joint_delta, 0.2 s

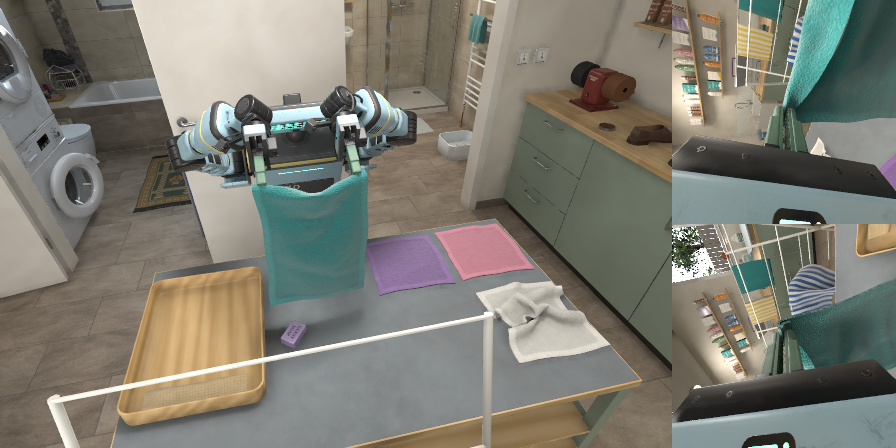R joints 156 20 -82 71 -117 78 -38, 686 -116 477, 91 0 -42, -42 -1 -91, 5. L joints 155 17 -81 70 61 -80 -37, 684 97 475, 91 1 -43, -43 1 -91, 5. Torso joints 337. Base. Camera 1444 -74 910, -79 12 -60, 18 98 -4

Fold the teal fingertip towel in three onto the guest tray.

R500498500499499500500502 L500502500502500500500502 B492465499
